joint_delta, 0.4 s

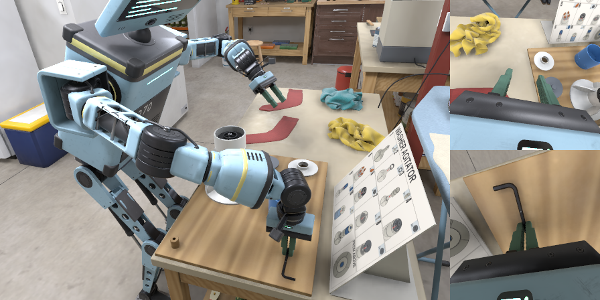R joints 111 28 -111 51 -79 69 113, 645 -304 784, 0 0 -100, -100 2 0, 6. L joints 97 73 -76 132 -131 55 49, 514 261 966, 70 -26 -67, -35 -94 0, 52. Torso joints 407. Camera 697 -890 1443, -29 81 -51, 95 31 -5

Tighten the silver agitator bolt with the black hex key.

R541594588594565528200495 L623336538494660749600472
